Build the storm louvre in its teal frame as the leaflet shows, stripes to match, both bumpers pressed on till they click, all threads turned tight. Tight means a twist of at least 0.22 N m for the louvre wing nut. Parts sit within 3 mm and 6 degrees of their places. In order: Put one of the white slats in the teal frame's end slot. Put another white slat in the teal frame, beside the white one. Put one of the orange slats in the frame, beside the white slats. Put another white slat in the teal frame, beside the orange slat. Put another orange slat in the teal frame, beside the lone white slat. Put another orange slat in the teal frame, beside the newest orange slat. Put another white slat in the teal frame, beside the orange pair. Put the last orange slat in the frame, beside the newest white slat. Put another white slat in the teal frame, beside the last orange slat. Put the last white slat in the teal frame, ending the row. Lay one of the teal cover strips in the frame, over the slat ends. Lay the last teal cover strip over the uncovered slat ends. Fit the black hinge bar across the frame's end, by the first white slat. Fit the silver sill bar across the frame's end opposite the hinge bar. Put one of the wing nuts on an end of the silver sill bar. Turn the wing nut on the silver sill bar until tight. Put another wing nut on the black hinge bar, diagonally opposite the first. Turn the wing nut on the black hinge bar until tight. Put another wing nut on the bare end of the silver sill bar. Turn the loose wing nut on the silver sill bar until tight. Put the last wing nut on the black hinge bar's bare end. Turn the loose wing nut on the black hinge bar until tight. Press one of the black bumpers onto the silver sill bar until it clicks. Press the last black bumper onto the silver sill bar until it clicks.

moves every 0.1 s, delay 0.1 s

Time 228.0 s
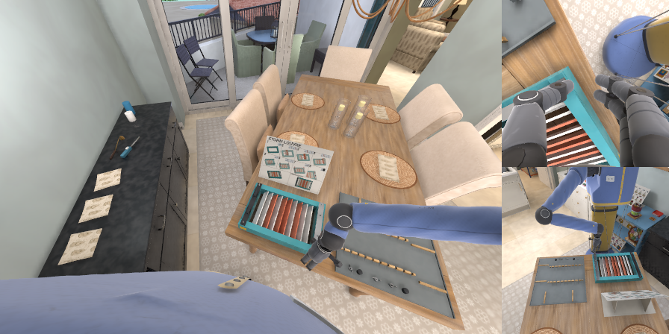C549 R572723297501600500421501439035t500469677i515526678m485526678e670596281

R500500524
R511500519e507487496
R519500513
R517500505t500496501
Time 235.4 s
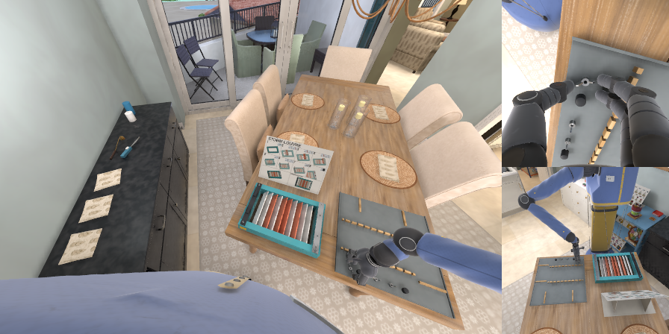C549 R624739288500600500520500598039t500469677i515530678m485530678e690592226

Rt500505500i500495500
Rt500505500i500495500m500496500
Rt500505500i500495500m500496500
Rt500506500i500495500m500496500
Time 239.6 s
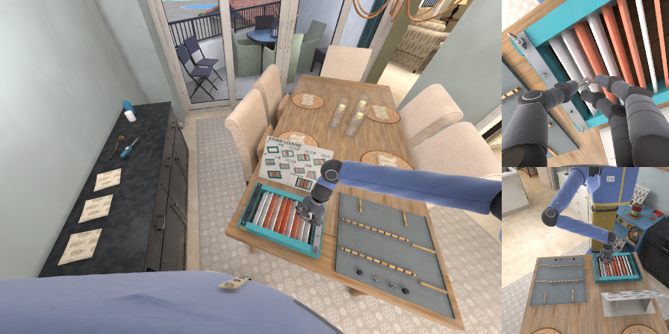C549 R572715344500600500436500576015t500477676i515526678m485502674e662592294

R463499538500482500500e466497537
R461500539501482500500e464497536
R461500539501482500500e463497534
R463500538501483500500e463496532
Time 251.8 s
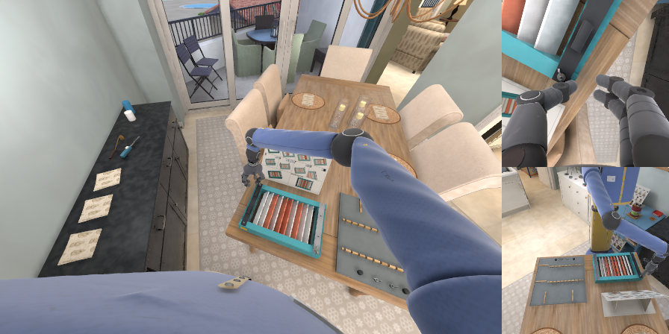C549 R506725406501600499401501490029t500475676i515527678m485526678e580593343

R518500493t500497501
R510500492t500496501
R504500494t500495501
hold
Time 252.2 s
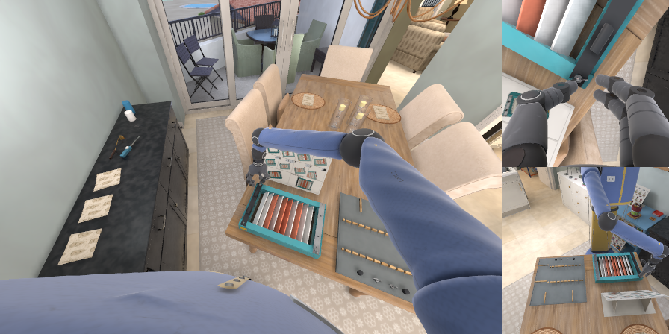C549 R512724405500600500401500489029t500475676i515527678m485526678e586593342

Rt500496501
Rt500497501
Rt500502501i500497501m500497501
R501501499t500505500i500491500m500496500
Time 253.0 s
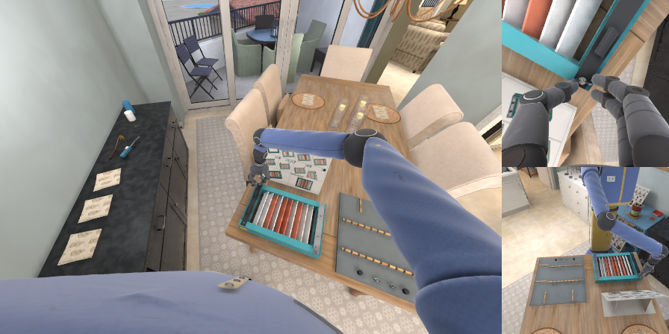C549 R514724405501600500401501489020t500477677i515520678m485520678e588593342

R502501499500504500500t500510497i500492498m500494498
R502501499500521500500t500508497
R504501499500540500500t500505498i500494498m500497499
R504500499500549500500t500502499i500496499
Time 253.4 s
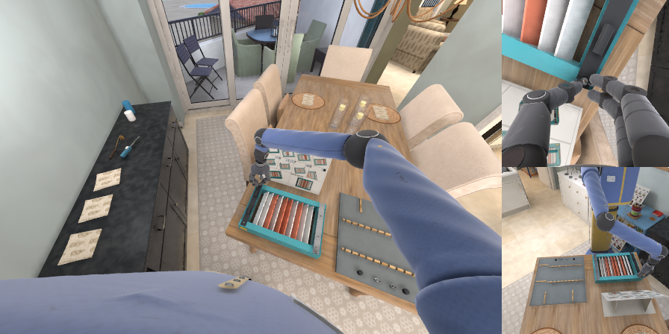C549 R515724405501600499400501510009t500484675i515516677m485514677e589593341

R503500499500549499500t500501500i500498500m500501501e504517493
R502500498500547499500i500499500
R501500498500544499500t500500501e503511494
R501500497500543500500m500501500e502502499
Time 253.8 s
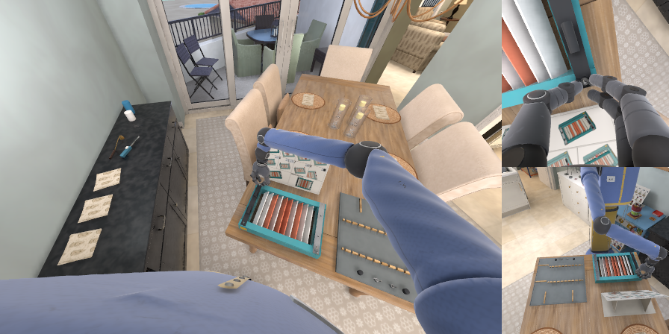C549 R517724405500600499430501572009t500484676i515516678m485515677e592601338

R500501497500542500500t500499500i500500499e501494502
R500501497500539499500e500494502
R499500497500538499500t500499500
R499500497500536500500i500500501m500501501
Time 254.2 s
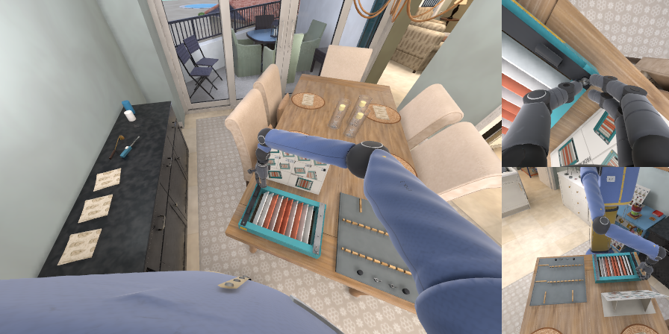C549 R517724404501600499483501599010t500483676i515516677m485516677e593601338

R499500497500532500500t500499501e502510495
R498500498500520500500
R498500499501509499500
hold
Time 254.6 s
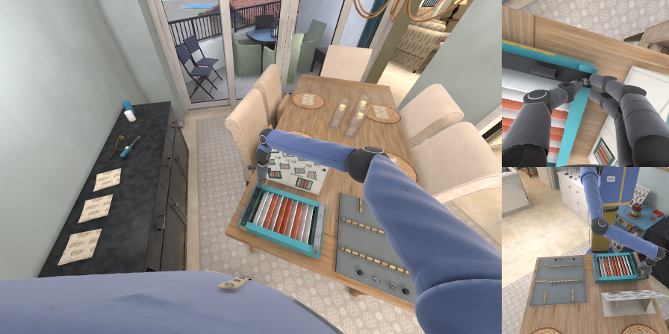C549 R517724403500600499519501598011t500483676i515516678m485517678e594605336

R498501500500501500500i500501500
Rt500498500
hold
R498501499500503500500
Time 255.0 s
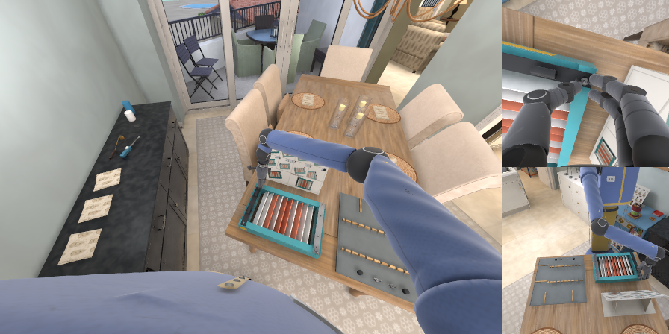C549 R518724403500600500520500598011t500483676i515516678m485517678e594605336

R498500498500516500500
R497500498500528499500
R497500498500523499500
hold
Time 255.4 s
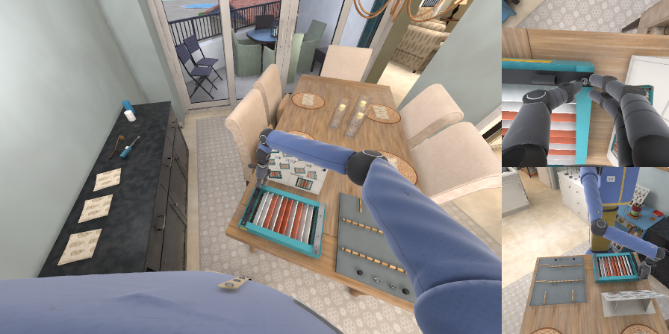C549 R517724402501600499542500591012t500483676i515516678m485517678e594608335

hold
R498500500500502500500
R498500500500500500500
R498500500500490500500
R498498501500481500500e498489505
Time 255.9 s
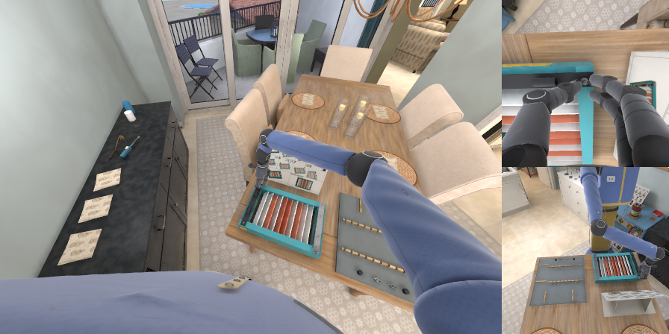C549 R517724402500600499544500590011t500483676i515516678m485517678e594609334

R498491501500484500500
R498484500500491500500e502478508
R502480496500493500500t500497500i500503500m500503500e508470509
R508480491500491500500t500491500i500509500m500509500e515466507
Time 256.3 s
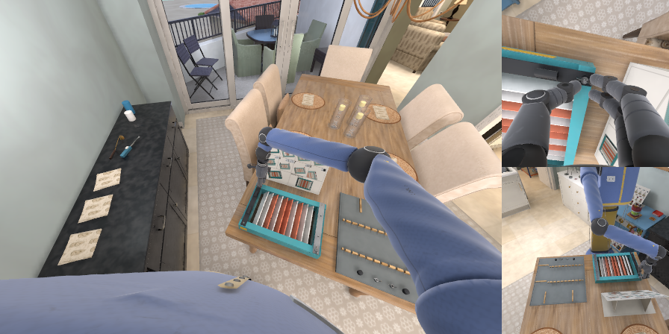C549 R517721403500600500525500597013t500481676i515517678m485517678e595603336

R519487480500483500500t500488500i500512500m500512500e528473499
R529495471500473500500m500510500
R535500465499467500500
R538501463499465500500
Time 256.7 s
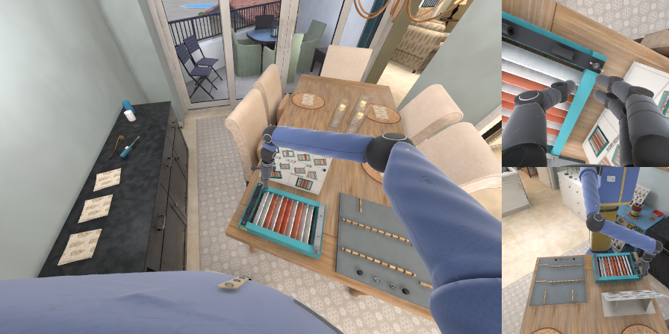C549 R525715395501600501499499600035t500470676i515528678m485528678e607592336

R538502462499464500500i500501500e542484484
R538501461499463500500e541482483
R536501462499463500500e541481481
R537501461499464500500e540482479
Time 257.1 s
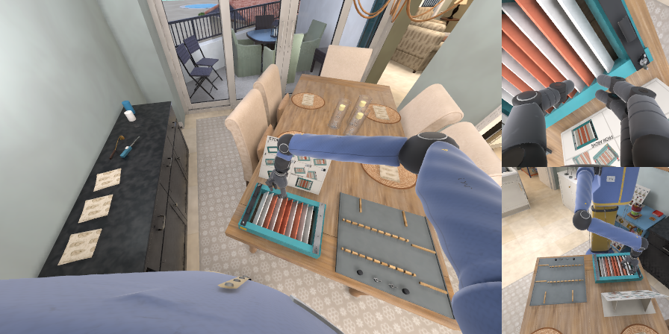C549 R541715380501600501449500586039t500469676i515530678m485530678e624586329

R538501461499464500500e540489475
R538501462499464500500e540492472
R537501463500464500500e537488473
R537501463500464500500e534484474
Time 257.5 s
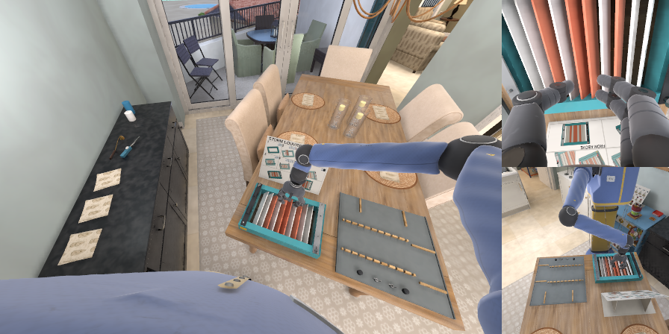C549 R557716363500600501412500547039t500469676i515530678m485530678e642581318

R537501462499464499500e535483472
R537501462499464500500e533482471
R537501462499464500500
R538501461499464500500
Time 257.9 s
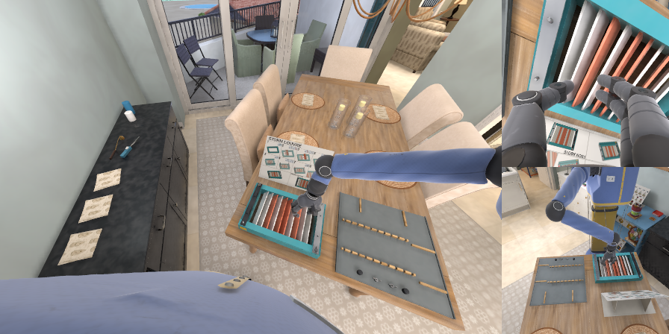C549 R573715347500600501400500495039t500469676i515530678m485530678e656574307

R538501462500464500500
R537501462500463500500
R536501462500463499500e532493456
R537501462500464499500e534504445
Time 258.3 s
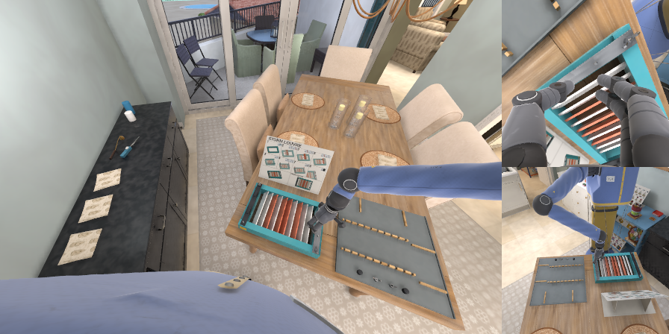C549 R589716331500600500417500444039t500469676i515530678m485530678e669568292

R537501462499464500500e532503443
R538501462499464500500e528493447
R537501463500464499500e524486452
R536501463500464499500
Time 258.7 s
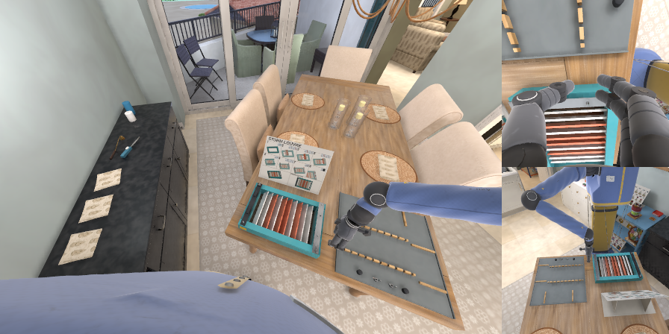C549 R606716315500600500458499409039t500469676i515530678m485530678e682569270

R536502463500464500500
R536505462500464500500
R536510463500465499500e514493450
R535514464500466499500
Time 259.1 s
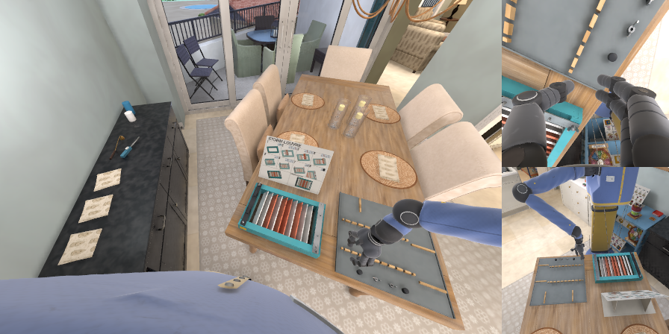C549 R622717299500600500510500401039t500469676i515530678m485530678e691564248

R535520465500466500500e510509441
R532523468500468500500e507521437
R529523470500472499500e504521443
R525521474501476499500e501517450
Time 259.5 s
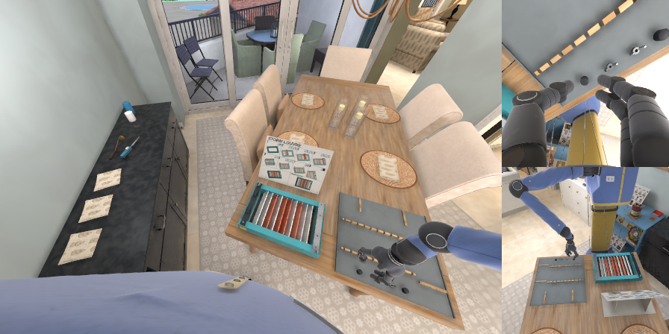C549 R637725285500600499556499417039t500469676i515530678m485530678e694568226

R519516480501481500500e499511463
R513511486500487500500e500504476
R506506494500493499500
hold
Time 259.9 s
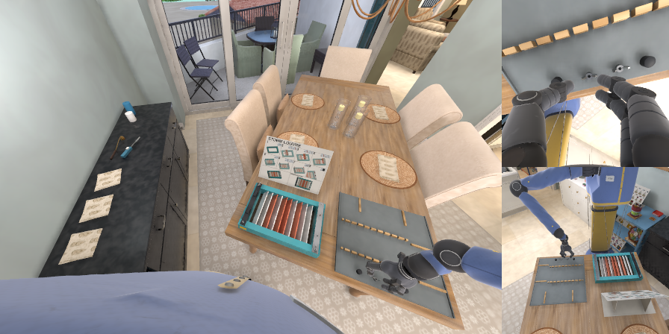C549 R646732276500600499578499437039t500469676i515530678m485530678e694573212

R499500500
hold
hold
hold
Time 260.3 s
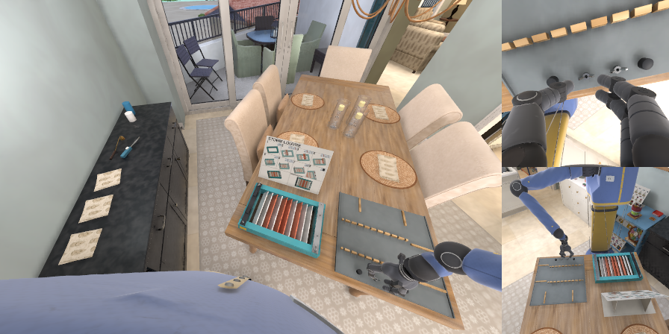C549 R646733275501600499579499439039t500469676i515530678m485530678e694574211

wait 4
R499500500
hold
hold
R500506500501502501500
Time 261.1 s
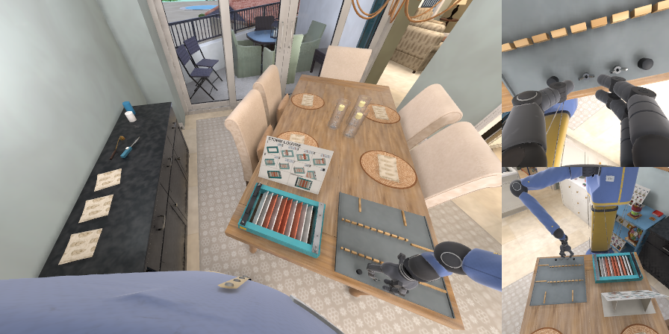C549 R646733275501600499579499439039t500469676i515530678m485530678e694574211

R501513500501503501500
R501515499
R499512500
R499508500
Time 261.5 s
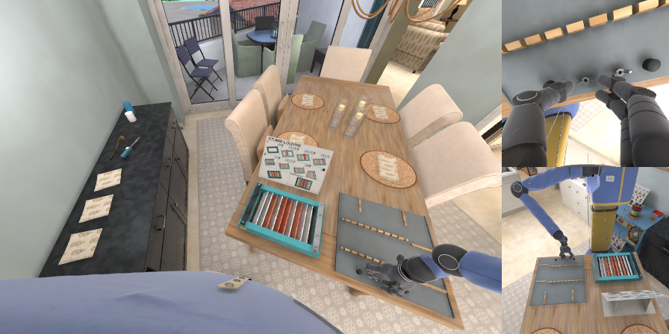C549 R647737276500600500577500436039t500469676i515530678m485530678e694575212

R498504499
R498502499
hold
Rt500503500i500496500m500496500
Rt500504500i500495500m500495500
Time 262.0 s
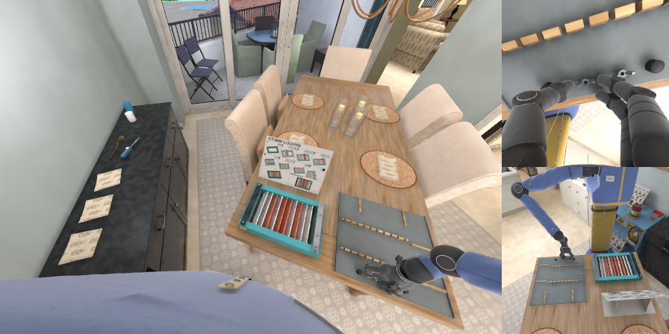C549 R647739276500600500577500437039t500469676i515530678m485530678e694577213

Rt500504500i500495500m500495500
Rt500504501i500494500m500494500
Rt500504501i500495500
Rt500499500i500499500m500494500
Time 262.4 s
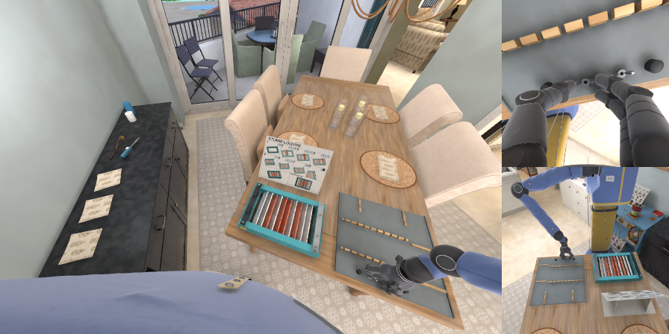C549 R647739276500600500577500437032t500473677i515525678m485528679e694577213

R498502500i500500499m500493499
Rm500493499
hold
hold
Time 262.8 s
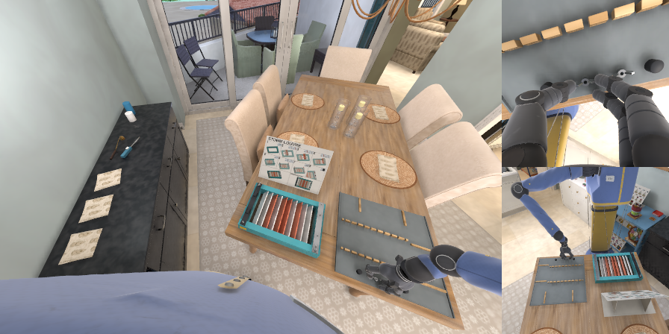C549 R647739275500600500577499437030t500472677i515525678m485524678e694577213

Rm500494500
hold
Rm500494500
Rm500493499
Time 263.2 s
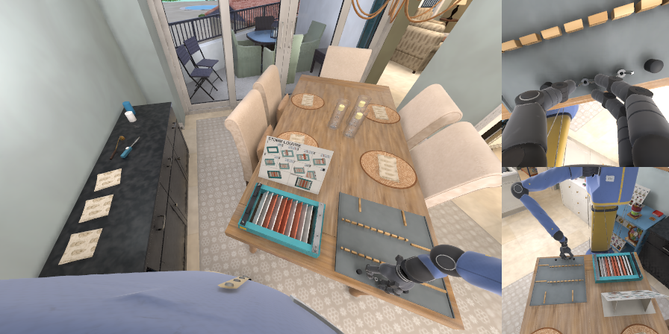C549 R647739275500600500577499437030t500472677i515525678m485522679e694577213

hold
Rm500492499
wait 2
Rm500492499
Rm500491499
hold
Rm500490498
Rm500490498
hold
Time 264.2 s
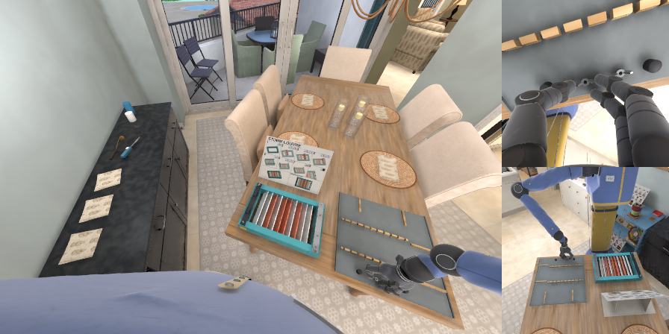C549 R648738275501600499577499437029t500472677i515525678m485520680e694576214

Rm500490498
Rm500491499
hold
Rm500491499
Rt500502500i500499500m500494498
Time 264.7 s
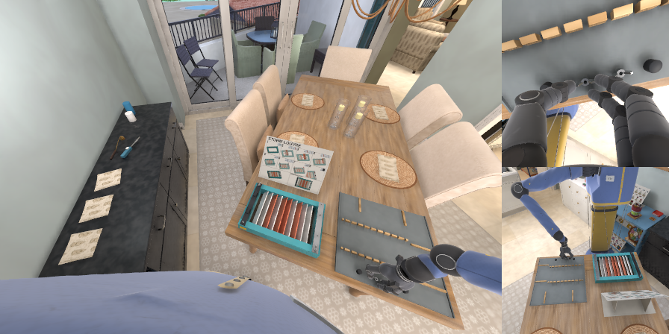C549 R648738275501600499577499437026t500472677i515525678m485515680e694576214

Rt500506498i500496499m500492496
hold
Ri500495499
hold
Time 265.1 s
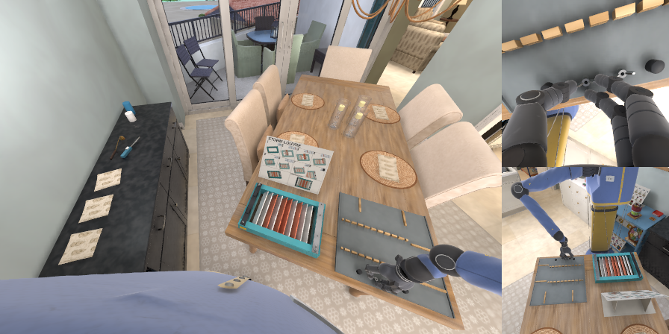C549 R647739276500600500577500437020t500474676i515525678m485508677e694577214

Rt500503500i500495499m500499500
hold
hold
hold
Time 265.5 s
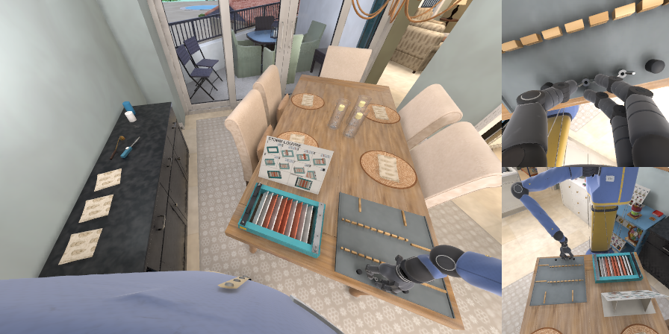C549 R647739276500600500577500437019t500474676i515525678m485507676e694577213

R499492500t500504499i500493499m500499500
R498481501500501500500t500508497i500490497m500496498
R496471506500505500500t500510497i500489497m500494498
R493465512500509500500
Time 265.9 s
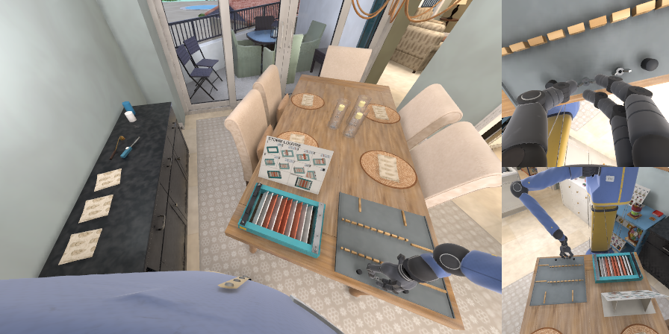C549 R647734276500600500576500435017t500475676i515525678m485505676e694575211

R488462522500516500500i500488496e501487507
R484464532499522500500t500509497
R481474541499528500500i500487496m500499500
R478484546499532500500
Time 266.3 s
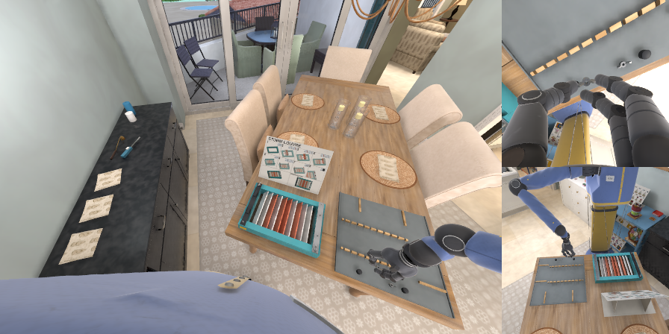C549 R642719287500600501557501418015t500476676i515525678m485501674e695570214

R477492549499533500500
R476496549499534500500e492506554
R476499549500535500500e490505553
R476499549500535499500e488509550
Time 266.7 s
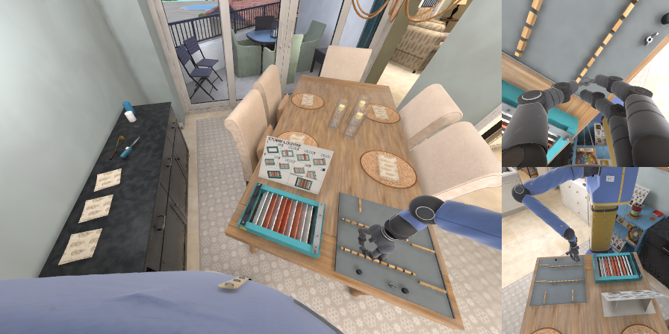C549 R633715308500600500511500401014t500476676i515525678m485501675e692573234

R476499549500534499500e487509547
R476499548500534500500e485509545
R476499549501534500500e484509542
R477500548501534500500e481511542
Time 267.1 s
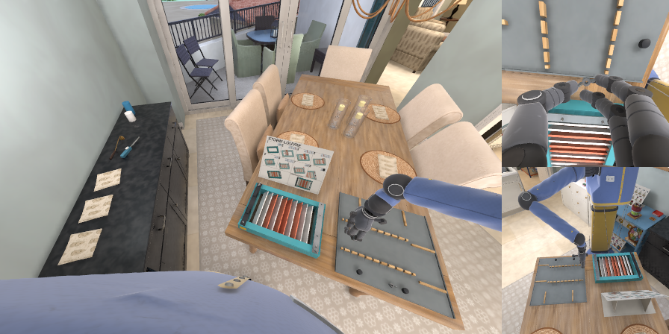C549 R623715329500600499460500408014t500476676i515525678m485501675e686577256

R477499548500534499500
R476499548500534500500
R476499548501534500500
R477499548501534499500
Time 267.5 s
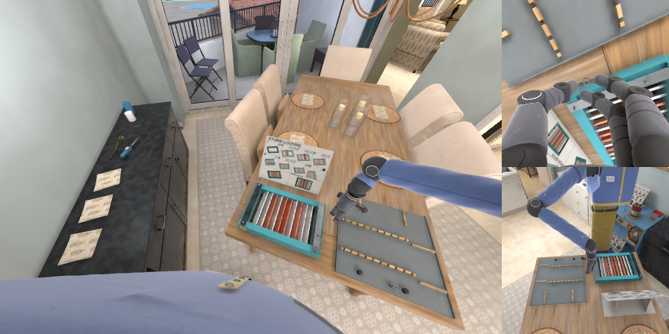C549 R614715349500600499421500439014t500476676i515525678m485501675e678582274

R479500543500530499500
R481502537500526500500e479508529
R488508524501517500500e485506519
R494512513501509500500e491507509
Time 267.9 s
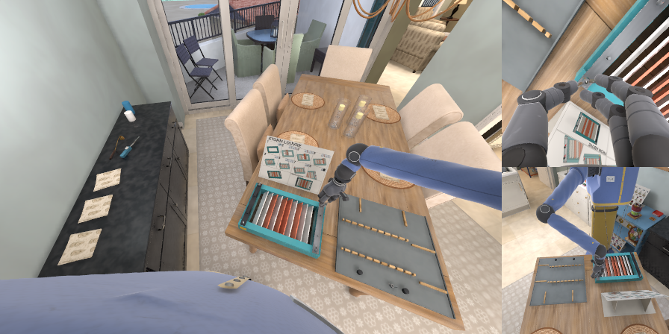C549 R606715367500600499403500477014t500476676i515525678m485501675e668587289

R498509503
R499503500501501499500
hold
hold
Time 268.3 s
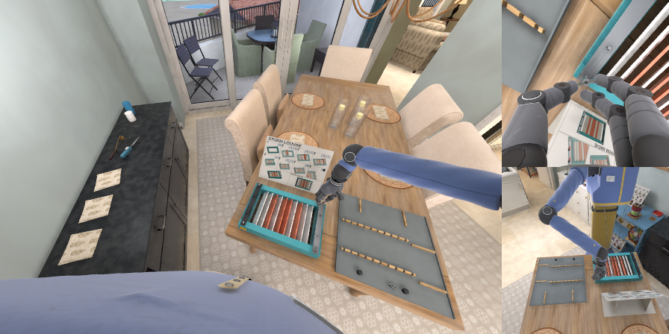C549 R605719369501600500402501482014t500476676i515525678m485501675e665589292

hold
hold
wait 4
R499501498
hold
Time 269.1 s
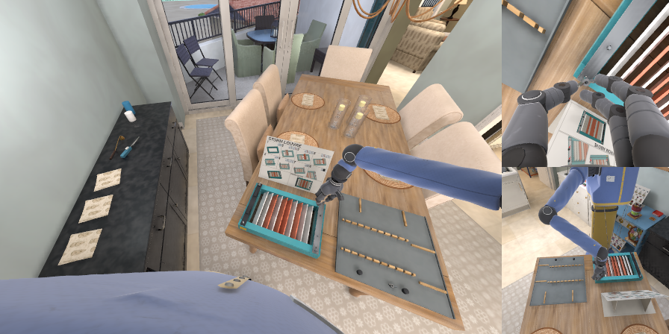C549 R605719369501600500402501482014t500476676i515525678m485501675e665589292

R499500499
hold
hold
R499502498t500508498i500486496
R499503496499501501500
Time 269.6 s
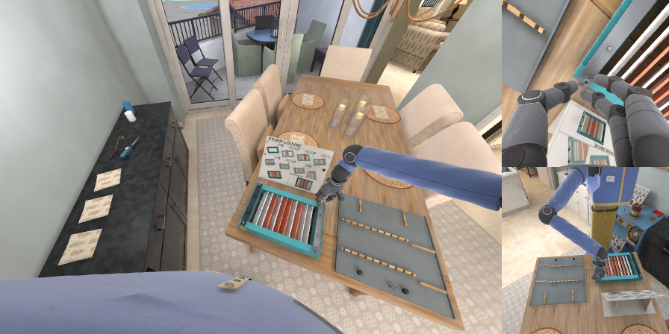C549 R605719369501600500402501482014t500476676i515525678m485501675e665589291

R499504497
R499503499
R499503500
R498503501
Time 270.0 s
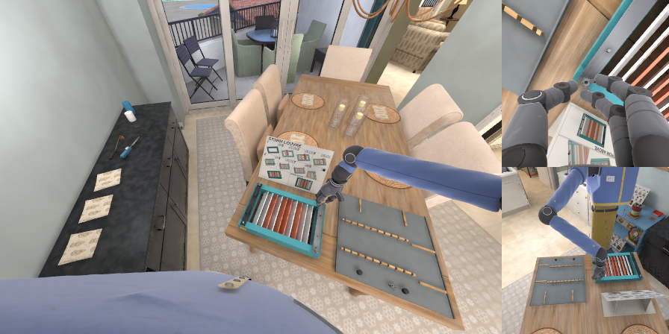C549 R605720368500600499401500483015t500476676i515525678m485501675e665590291

hold
R499502500
hold
hold
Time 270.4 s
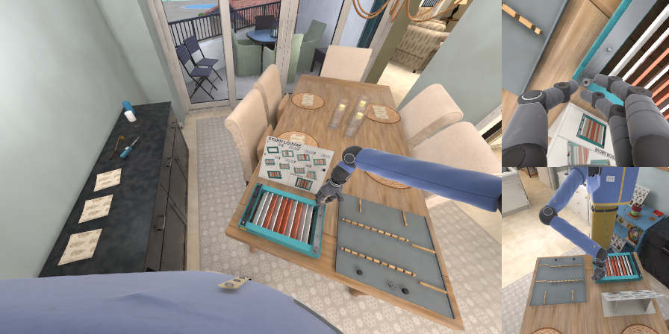C549 R605721368500600499401500483015t500476676i515525678m485501675e665591291

hold
R498501500
R498502500
hold
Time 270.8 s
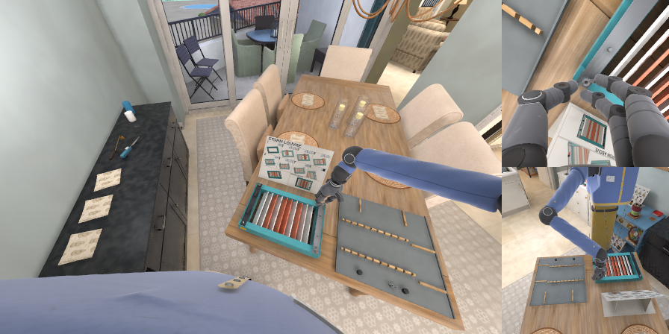C549 R605721368500600499401500483014t500476676i515525678m485501675e665591291

hold
R499496499
R499492499
R499493500
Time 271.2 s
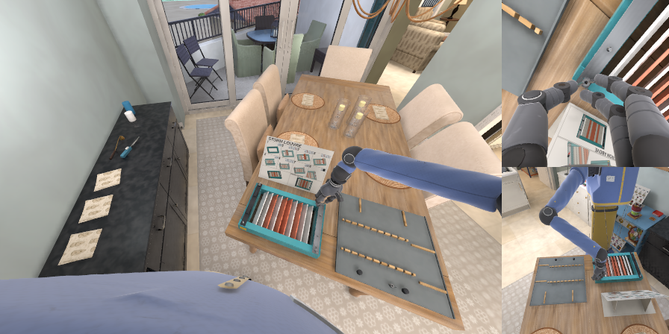C549 R605721368500600499401500483015t500476676i515525678m485501675e665591291

hold
hold
R499500499
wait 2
Rt500509497i500486495m500499500
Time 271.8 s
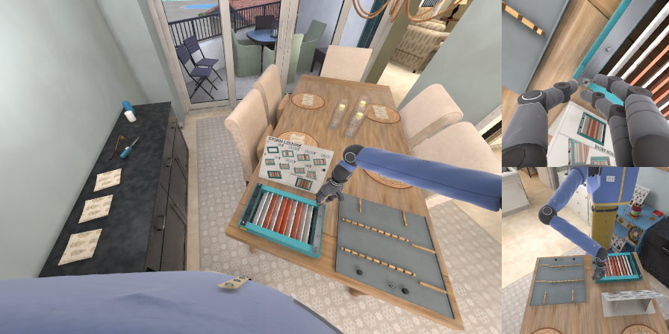C549 R605719368500600499401500483014t500476676i515525678m485500675e665590291

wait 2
R499503499
R499506498501499499500
R499506499
R499503500
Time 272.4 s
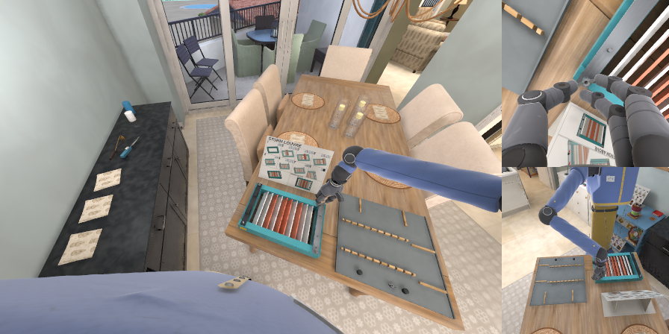C549 R605721368501600499402501482014t500476676i515525678m485500674e665590291

R498502500
R498502500
hold
hold
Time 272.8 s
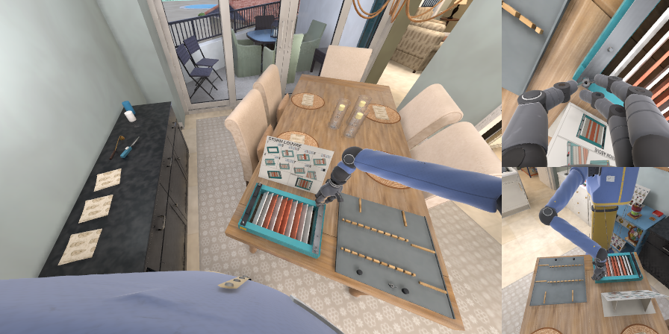C549 R605721368501600500402501482014t500476676i515525678m485500674e665591291

R499502500
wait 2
R499497499
R499493499
R499494500
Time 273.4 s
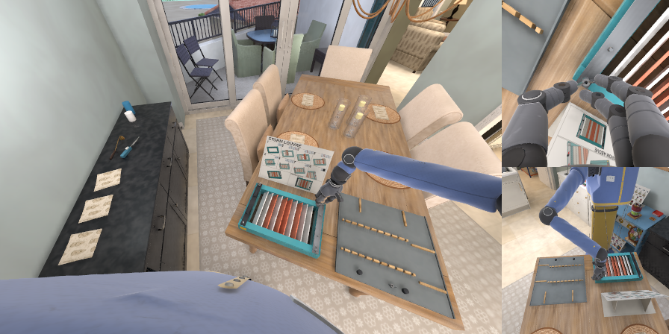C549 R605721368501600500402501482014t500476676i515525678m485500674e665591291

hold
hold
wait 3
R498502500
R498504500499501500500
